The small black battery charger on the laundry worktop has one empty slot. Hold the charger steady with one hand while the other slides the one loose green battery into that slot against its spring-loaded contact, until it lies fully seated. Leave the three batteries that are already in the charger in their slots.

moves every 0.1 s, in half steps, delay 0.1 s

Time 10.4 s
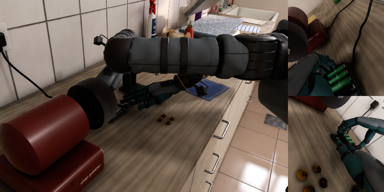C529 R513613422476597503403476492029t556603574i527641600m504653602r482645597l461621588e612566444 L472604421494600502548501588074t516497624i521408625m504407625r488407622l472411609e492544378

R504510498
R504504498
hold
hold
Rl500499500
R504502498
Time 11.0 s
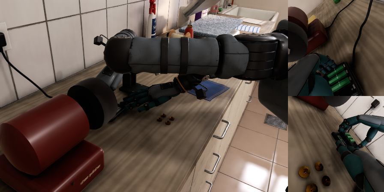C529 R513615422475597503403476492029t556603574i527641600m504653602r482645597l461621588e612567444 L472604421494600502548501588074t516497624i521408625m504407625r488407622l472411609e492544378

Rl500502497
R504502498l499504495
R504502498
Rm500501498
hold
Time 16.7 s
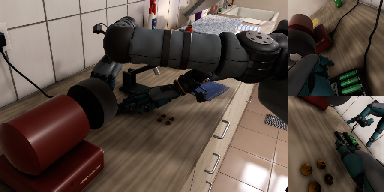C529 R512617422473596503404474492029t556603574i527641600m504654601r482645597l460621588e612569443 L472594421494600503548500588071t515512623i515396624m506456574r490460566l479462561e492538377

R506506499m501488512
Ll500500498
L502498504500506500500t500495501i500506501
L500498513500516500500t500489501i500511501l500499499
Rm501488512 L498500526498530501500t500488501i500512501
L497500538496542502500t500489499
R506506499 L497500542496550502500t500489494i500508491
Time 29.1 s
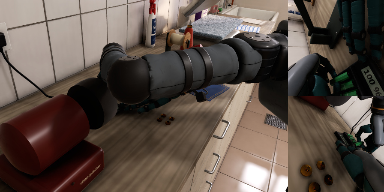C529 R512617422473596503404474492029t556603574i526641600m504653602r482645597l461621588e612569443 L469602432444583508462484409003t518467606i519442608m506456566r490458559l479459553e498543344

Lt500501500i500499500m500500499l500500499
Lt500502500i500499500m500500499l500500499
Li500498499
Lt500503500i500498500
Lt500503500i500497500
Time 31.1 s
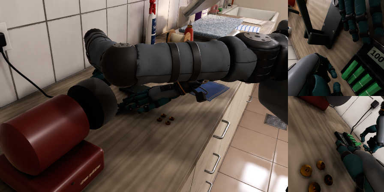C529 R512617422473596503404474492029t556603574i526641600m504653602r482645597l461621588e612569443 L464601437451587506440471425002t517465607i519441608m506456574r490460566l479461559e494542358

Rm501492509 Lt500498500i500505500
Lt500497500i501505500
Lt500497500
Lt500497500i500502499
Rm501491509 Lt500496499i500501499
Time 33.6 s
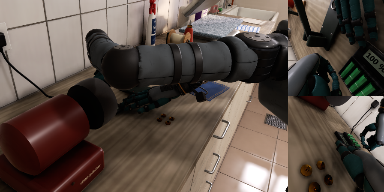C529 R512617422474596503404474492029t556603574i526642599m504654601r482645597l460621588e612569443 L466601434451587506440471425000t517461606i519449607m506456568r490459561l479460555e495542354

Ri500502497m501491510l500499501 L510516493
Rm501491510l500502497
L504500498
Rm501491509 L502488499
L496474502
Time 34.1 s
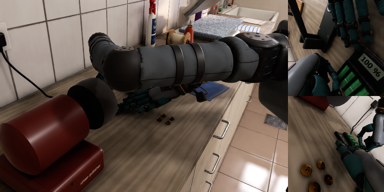C529 R512617422473596503404474492029t556603574i526641600m504654602r482645597l461621588e612569443 L467602433451587505440471425000t517461606i519449607m506456568r490459561l479460555e495542353

Rm501492508 L491466509
Rm501491509 L491468514
L496480509
hold
hold
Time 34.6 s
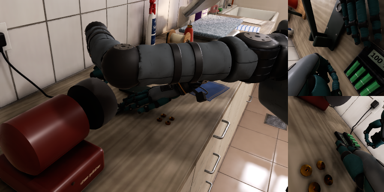C529 R512617422473596503404474492029t556603574i526641600m504653602r482645597l461621588e612569443 L465596436451587505440471425000t517461606i519449607m506456568r490459561l479460555e494542355

L501498497t500498500
Li500501500
L502498499t501501503i499496506m500500503
Lt501514514i497479517m499501520r500503512l502503504
Rm501491508 Lt499534519i499461519m497477548r498493542l502503525
Lt498543514i501456511m496451552r497458560l498483548
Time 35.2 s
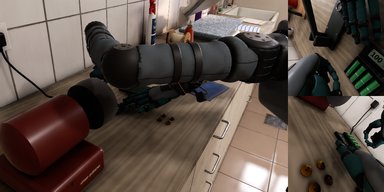C529 R512617422473596503404474492029t556603574i526641600m504653602r482645597l461621588e612569443 L465596435451587505441471425005t518468615i517437620m506458580r490462567l480462557e494542355

Lt500535505i503466500m498439535r495435548l492446547
Rm501490510 Lt499518499i504483497r498440520l490436524
Rm501492509 Lt499509498i503493498m501480500r501468500l495456502
Lt498505499m501493500r502489498l500483495
Rm501490510 Li500498499m500497500r501496499l501492496
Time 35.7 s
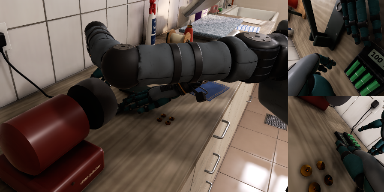C529 R512617422473596503404474492029t556603574i526641600m504654602r482645597l461621588e612569443 L465596436451587505440471425096t516510624i521396625m504396625r487396622l471403606e494542355

Rm501491510l500499501 Lm500498500l500493496
Rl499502497
L502498499502496499500t500497501i500501500m500504499r500504500l499499500
Rm501492508 L502498499504486500500m500504500
L504496498509472500500t500497501
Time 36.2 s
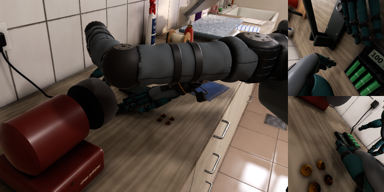C529 R512617422473596503404474492029t556603574i526641600m504654602r482645597l461620589e612569443 L465596436451587505441472424096t515512623i521399626m504395625r488394622l472398604e494542355

L504496498511458499500
Rm501491509 L504496498512452496500
L504494498512450496500
L503494496512448496500
L504496495512448496500
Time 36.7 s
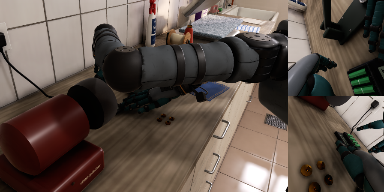C529 R512617422473596503404474492029t556603574i526641600m504653602r482645597l460621588e612569443 L465595435454588494479482404094t515509624i521402627m504398625r488397622l472398604e495542351

Re491496496 L504496495511448494500e499506503
L504494495509448495500
L504494495510448497500
L505498493510448497500
L504498491509448495500
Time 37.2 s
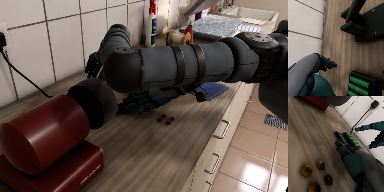C529 R512617422473596503404474492029t556603574i526641600m504653602r482645597l460621588e612569443 L466594433464591481528491404094t515509624i521402627m504398625r488397622l472398604e495542353

L504496491508448498500
Rl500499501 L505496493508448498500
Rl500502497 L504498491509448500500
Rm501491508 L504498491509448500500
L504498491510448502500
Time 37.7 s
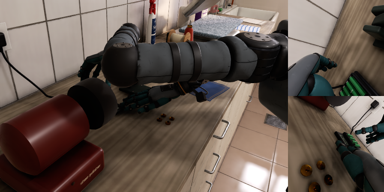C529 R512617422473596503404474492029t556603574i526641600m504653602r482645597l461620589e612569443 L467594431477594474570498429094t515509624i521402627m504398625r488397622l472398604e493542359

L503498489510448502500
Rm501490510 L505498488511448503500
Rm501491509 L506500490511448503500
L504500491511448503500
L504500491514450504500
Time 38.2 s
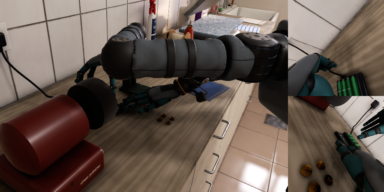C529 R512617422473596503404474492029t556603574i526641600m504653601r482645597l461621588e612569443 L468594428488596475596505472094t515509624i521402627m504398625r488397622l472398604e492541366

Rm501491510 L506500490514450504500e496494527
L505500488514450504500e497494529
Rm501489511e495496498 L504502491514450506500e500496525
Rm501490510 L504502491514450504500
L502500492514450504500
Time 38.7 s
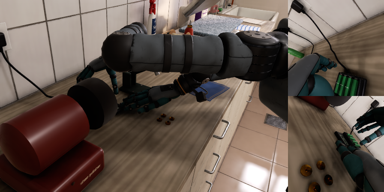C529 R512617422473596503404474492029t556603574i526641600m504653602r482645597l461621588e612569443 L469595426494599484597509522094t515509624i521402627m504398625r488397622l472398604e492540373

L504502491515450503500
L504504491515450503500
Rm501491509 L503504494514452501500
L503502496513456500500
L503502496512462501500
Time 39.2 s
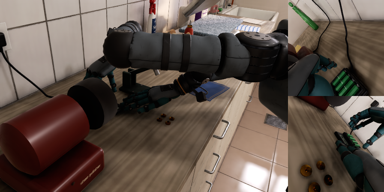C529 R512617422473596503404474492029t556603574i526642600m505653602r482645597l461621588e612569443 L469596425497600496576505565094t515509624i521402627m504398625r488397622l472398604e492541377

L503502496507472501500
L503506496504482500500
Rl500499501 L504516498
Rm500491509l499502497 L504524498
L502520499
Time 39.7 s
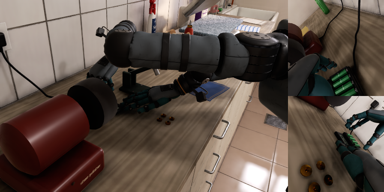C529 R512617422473596503404474492029t556604574i526642600m505653602r482645597l461620589e612569443 L469599425497600501562501578094t515509624i521402627m504398625r488397622l472398604e492542378

L502514499t500497501i500498499m500503500r500503500l500501501
L503512496
L504510498t500492501i500502499m500507500r500507500l501505503
L502504499t500489500i500504498m500511500r500511500l501509504
L502500499i501501499m500512500r500512500l501510504
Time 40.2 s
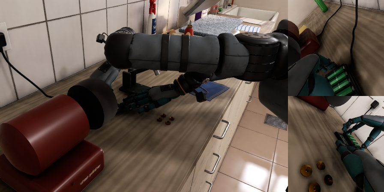C529 R512617422473596503404474492029t556603574i526642599m504653602r482645597l460621588e612569443 L469603425497600501562501578084t515503625i520406627m504403625r488403622l472402606e492543379

Li501490497m500505500r500505500
Rm501492508 Lt500499501i500494500m500499500r499500500l499500500
Lt500486501i500503501m500502500r500501500l500497499
Rl500502497 Lt501474500i499514502m500506499r500503500
Lt501471499i500515502m500509499
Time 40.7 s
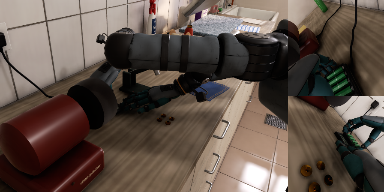C529 R512617422473596503404474492029t556603574i526642599m504653602r482645597l460621588e612569443 L469603425497600501563501578077t515498625i521404627m504407625r487407621l472407608e492543379

Lm501511499r501505500l500501500
Rm501491509 Lr501506500
Lt500473498i500510500
R506508499
hold
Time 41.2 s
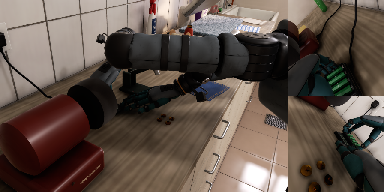C529 R512617422473596503404474492029t556603574i526642599m504654602r482645597l461621588e612569443 L469603425497600501563501578074t516497625i521407627m504407625r488407621l472408608e492543379

R507504501
R509494500
R518488500
R533488498
R553490497 L501498497500502500500
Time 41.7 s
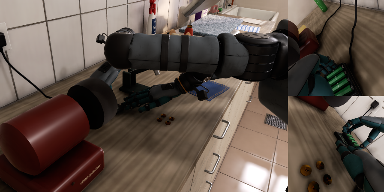C529 R515615422475597504404475492027t556604574i526642599m505649607r482645597l461621588e615568446 L469603425497600501562501578074t516497625i521407626m504407625r488407621l472408608e492543379

R571484494m500503498 L494498494500506500500
R583480494m499507493 L484496488500512500500
R585476498m499507493 L473496483500518500500
R581474500m499504495e563496525 L464498479501522502500
R572472500 L461498478501524502500
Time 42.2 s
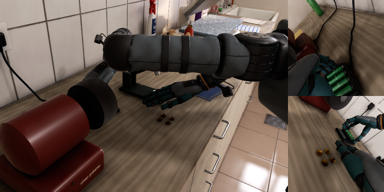C529 R533611422475597503403475492028t556603574i526642599m504651604r482645597l461621588e629568452 L465603423498600501569501572074t516496625i521407626m504407625r488407621l472408608e492542375

R562472501m500501499 L462498479500526500500
R544476502 L462498479500524500500
R526484502 L466496479501522502500
R513492500 L475496484501516502500t498473498i499510501
R505498497 L485496490500510500500t499484500i500506501m500507500r500504500
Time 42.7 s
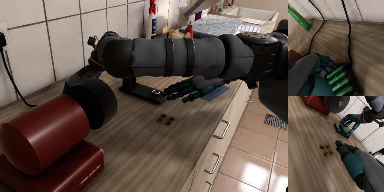C529 R547605422475597503403476492029t556603574i526642599m504653602r482645597l461621588e641566456 L454603417498600502584500554074t516496625i521407626m504407625r488407621l472408608e492542365

Lt500497500i500501500m500501500r500501500
Lt500501500i500499500m500499500r500499500l500499500
Lt500501500i500498500m500498500r500498500
Rl500499501 Lt500501500i500498500m500498500r500497500l500498499
Rl499502497 L502498499t500502500i500498500m500497500r500497500l500497499
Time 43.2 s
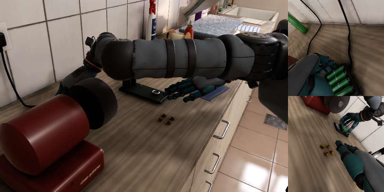C529 R547605422476597503403476492029t556603574i526642599m504653602r482645597l461621588e641566457 L451603416498600502586500550079t516499625i521405626m504405625r488406621l472407608e493542364

Lt500507500i500495500m500493500r500492500l500493497
Lt499508499i500494499l500492496
Li500496499
hold
Rl500502497 Lt499502500
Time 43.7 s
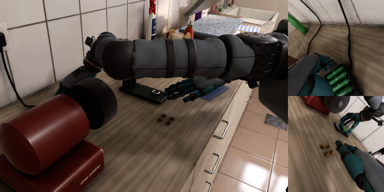C529 R547605422476597503403476492029t556603574i526642599m504653602r482645597l460621588e641566457 L451603416498600502586500551093t516507624i521399625m504398625r488398621l473401605e493542364

L504498498
L504496498
L504494498
L504488498
L502478499l499498499
L503466501
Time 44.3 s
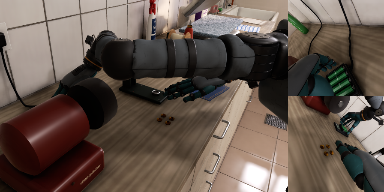C529 R547605422476597503403476492029t556603574i526643598m504653602r482645597l461620588e641566457 L451600416498600502586500550095t515509624i521398625m504398625r488398621l473401605e493542364

L505450502
L509442509
L515442519
L521448527
L522462529
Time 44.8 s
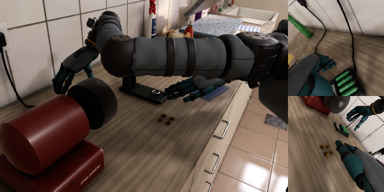C529 R547605422476597503403476492030t556603574i526643598m504653602r482645597l461620588e641566457 L454586421498600502586500551095t515509624i521398625m504398625r488398621l472401605e492540366

L517478523
L510490510
hold
hold
Ri500502498
hold
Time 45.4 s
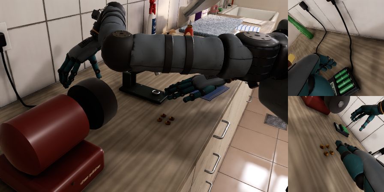C529 R547605422476597503403476492030t556603574i526643598m504653602r482645597l461621588e641566457 L456583424498600502586500551095t515509624i521398625m504398625r488398621l472401605e492540369

Ri500502497
hold
Ri500499500
Ri500499501
hold
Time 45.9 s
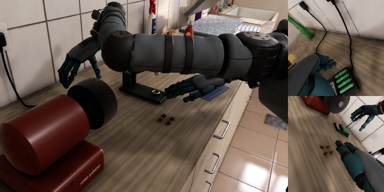C529 R547605422476597503403476492030t556603574i526644596m504653602r482645597l461621588e641566457 L456583424498600502586500551095t515509624i521398625m504398625r488398621l472401605e492540369

hold
hold
hold
hold
hold
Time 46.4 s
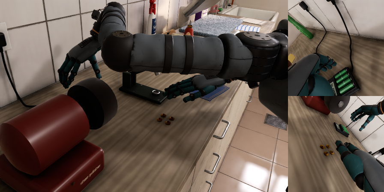C529 R547605422476597503403476492030t556603574i526644596m504653602r482645597l461621588e641566457 L456583424498600502586500551095t515509624i521398625m504398625r488398621l472401605e492540369

hold
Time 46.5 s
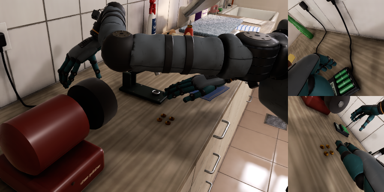C529 R547605422476597503403476492030t556604574i526644596m504653602r482645597l461621588e641566457 L456583424498600502586500551095t515509624i521398625m504398625r488398621l472401605e492540369

Rl500499501
hold
Rl499502497
hold
Rl499504495
done
